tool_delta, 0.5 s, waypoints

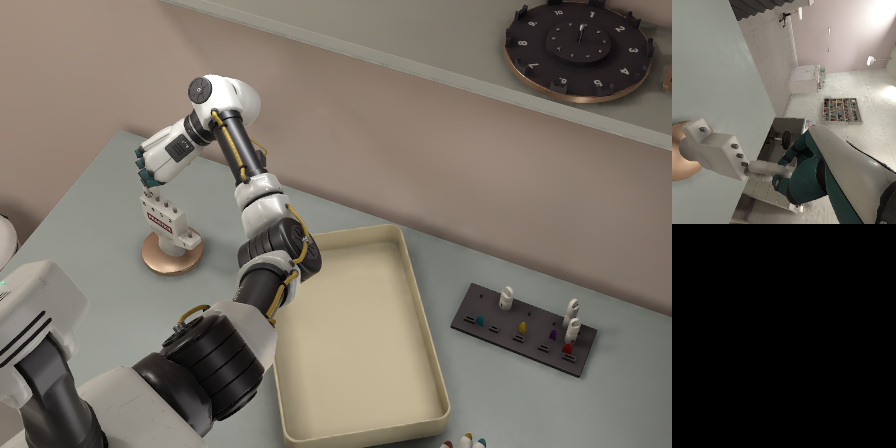R -338 1249 1130, -56 73 38, -56 1 -83, 3, tips 15 34 124, 16 59 126, 7 45 62, -10 43 56, -22 42 51. Base. Camera 2290, -1 78 63, 100 1 0

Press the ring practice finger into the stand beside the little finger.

R502499500502501500497t503512497i502488496r500500500l500500500 B500500500
